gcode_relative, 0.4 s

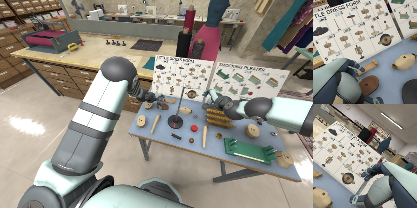R 573 -126 207, 36 27 -89, 93 1 38, 45, tips 12 11 104, 19 68 105, 5 68 105, -8 34 55. L 592 100 85, 1 -50 -86, -100 0 -1, 46, tips 13 1 102, 13 -79 103, 5 -37 63, -8 -34 55. Base. Head 15 49. Camera 131 21 615, 63 18 -75, 27 -96 0

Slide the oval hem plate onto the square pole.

T1 G91 G1 X-17.4 Y-30.7 Z32.8 A12.4 B5.3 C-8.4 S45.1
T2 G91 G1 X0.2 Y0.0 Z-1.7 A0.1 B0.1 C-0.5 S45.8
